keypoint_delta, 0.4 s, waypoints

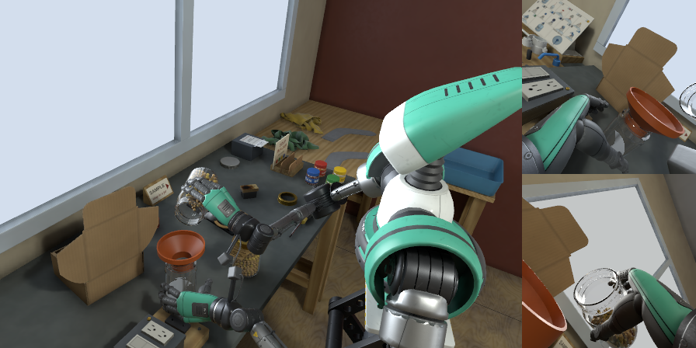R -114 631 946, -64 34 68, -49 -87 -2, 86, tips 16 -6 125, 20 95 125, 4 95 126, -12 93 121, -27 90 109. L -104 774 770, -27 37 89, 96 -1 29, 96, tips 15 12 123, 21 -106 124, 4 -106 125, -13 -107 122, -28 -104 102. Base. Camera 862, 5 49 87, 99 -11 0

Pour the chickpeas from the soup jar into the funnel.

R499504489495467519507498500t496545500i500472499m500485499r501494500l500500500 L501500500499500500499499499t500500500i500500500m500500500r500500500 B500500500
